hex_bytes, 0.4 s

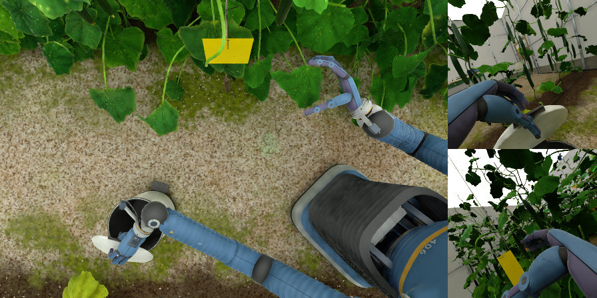R 238 874 201, -100 -1 3, 3 -29 96, 116, tips 15 -27 139, 23 111 142, 6 111 142, -11 111 137. L -389 1150 -300, -56 80 -21, 29 43 85, 47, tips 15 -11 144, 23 -73 142, 6 -73 142, -10 -74 137. Camera 1722, 0 100 3, 100 0 0

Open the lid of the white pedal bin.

8008008008008008000008008008008008008008008008008008008007A74228674EF70A63A99E800800800800800800800800800800800800
